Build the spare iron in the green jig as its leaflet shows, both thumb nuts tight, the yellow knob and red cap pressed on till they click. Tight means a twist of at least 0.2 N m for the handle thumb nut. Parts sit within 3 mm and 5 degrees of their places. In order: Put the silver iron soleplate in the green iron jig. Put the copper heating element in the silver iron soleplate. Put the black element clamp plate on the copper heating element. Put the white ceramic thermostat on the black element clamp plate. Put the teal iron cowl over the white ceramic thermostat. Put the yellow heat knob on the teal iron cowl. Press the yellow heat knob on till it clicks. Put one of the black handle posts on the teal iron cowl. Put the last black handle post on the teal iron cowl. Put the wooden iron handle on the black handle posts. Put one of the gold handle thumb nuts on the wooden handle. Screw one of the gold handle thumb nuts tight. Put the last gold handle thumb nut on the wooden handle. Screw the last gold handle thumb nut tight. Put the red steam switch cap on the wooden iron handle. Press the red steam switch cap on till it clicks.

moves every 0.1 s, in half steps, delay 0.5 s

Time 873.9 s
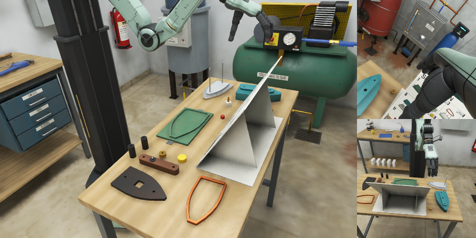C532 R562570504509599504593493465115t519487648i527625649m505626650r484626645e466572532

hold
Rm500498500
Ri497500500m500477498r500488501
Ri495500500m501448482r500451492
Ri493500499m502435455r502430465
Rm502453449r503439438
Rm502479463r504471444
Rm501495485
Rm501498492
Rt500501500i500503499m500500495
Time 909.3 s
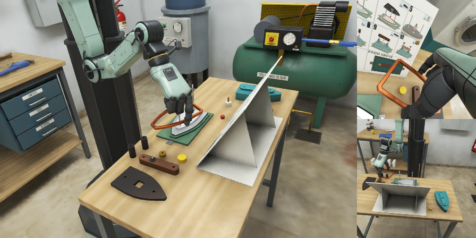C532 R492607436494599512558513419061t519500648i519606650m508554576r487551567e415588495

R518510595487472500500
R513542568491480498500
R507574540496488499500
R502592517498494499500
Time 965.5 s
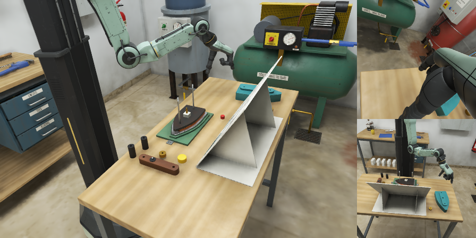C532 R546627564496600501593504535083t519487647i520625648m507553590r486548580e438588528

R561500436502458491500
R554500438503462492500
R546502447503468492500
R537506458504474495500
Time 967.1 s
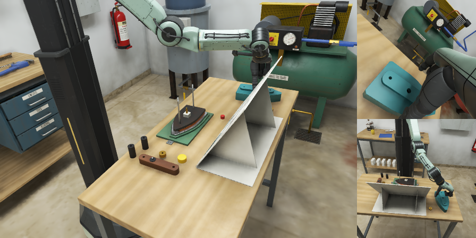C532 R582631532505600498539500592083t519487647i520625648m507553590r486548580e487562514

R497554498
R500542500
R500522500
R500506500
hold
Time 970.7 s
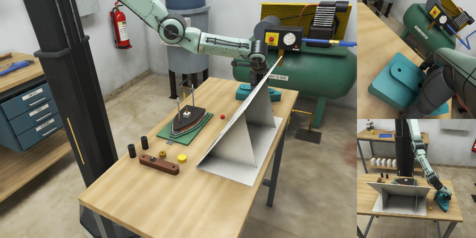C532 R581642531505600498539500592083t519487647i520625648m507553590r486548580e490560513

Rt501542502i503452500
R498498499t502544501i503455499m500500496r500500496
Rt502545500m500500496r500500497
R500498500500502500500m500500496r500500497
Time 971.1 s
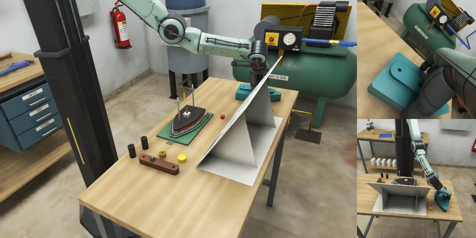C532 R581643531505600498539500592070t519496648i519618649m507553590r486548580e490560513

Rt502544500m500500496r500501497
hold
R500496500m500500496r500501497
R500490500
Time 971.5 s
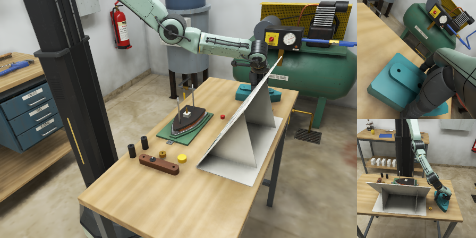C532 R581642531505600498539500592069t519495650i519615650m508553585r486548576e490560513

R500470500m500500497r500501497
R500448500m500501498
R500444500
R499456502m500501499r500502498
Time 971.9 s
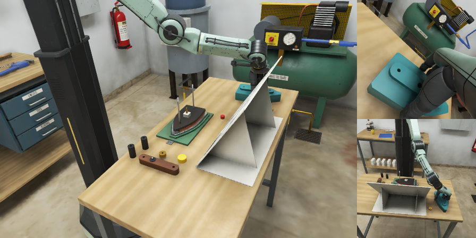C532 R581642531505600498540500592068t519496650i519615650m508553580r486549572e489561513

R500474500
hold
hold
hold
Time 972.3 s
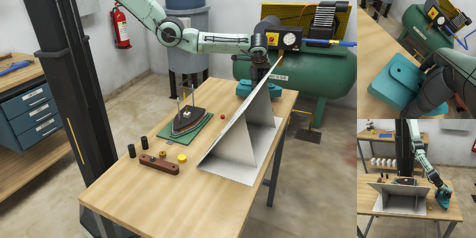C532 R581634531505600498540500592069t519496650i519615650m508553576r486550569e487563513

B499500500
B491500500
B478500500
B466500500
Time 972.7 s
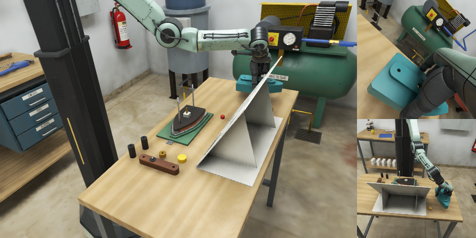C532 R581630531505600497540500592069t519496650i519615650m508554576r486552567e486564513

B460500500
B463500500
B474500500
B488500500
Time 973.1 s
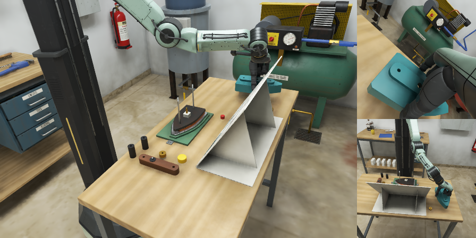C532 R579631531504600498540500592069t519496650i519615650m508554576r486552567e485563514

hold
hold
hold
hold
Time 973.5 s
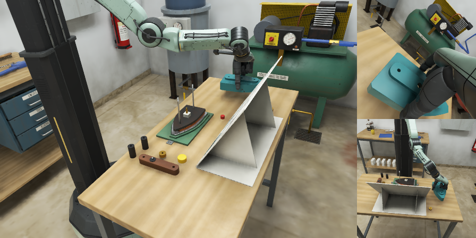C532 R562629535505600497540500592069t519496650i519615650m508554576r486552567e469563517

R494460501
R497430498500502500500
R491420488498510499500
R477424480497516500500
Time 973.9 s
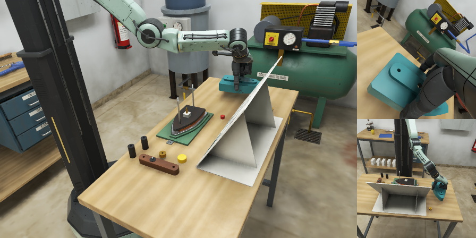C532 R562631535505600498540500592069t519496650i519615650m508554576r486552567e466564517

R468428476497520500500
R457452464494530501500
R445478453493540502500
R440490444495544504500
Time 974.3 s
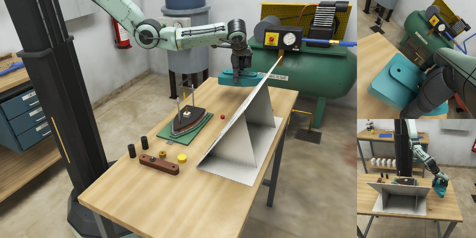C532 R561622535505600497541500591069t519496650i519615650m508554576r486552567e465564517

R431484432496552505500
R419476421498564506500
R419470415502568507500
R420466414505568506500
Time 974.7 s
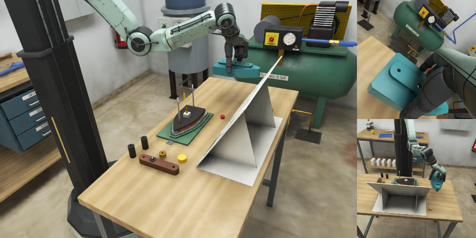C532 R553608527505600493559503581069t519496650i519615650m508554576r486552567e457571517

R420468417505568504500
R417474421504568501500
R410478427501568498500
R407482431496568495500t503543500
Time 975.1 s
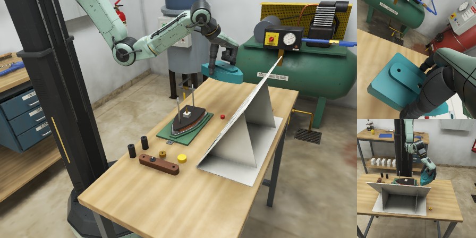C532 R539604514499600490584506555069t519496650i519615650m508554576r486552567e440580517

R407488437494566495500
R417496444492560497500
R447516464494540498500
R475534483497518500500
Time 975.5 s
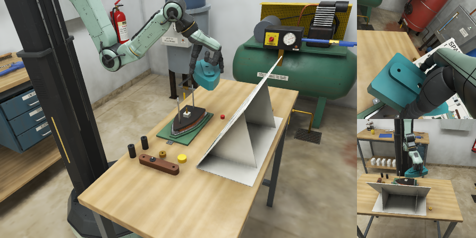C532 R518597495495600498600505500069t519496650i519615650m508554576r486552567e426586516

R492528494
hold
hold
hold
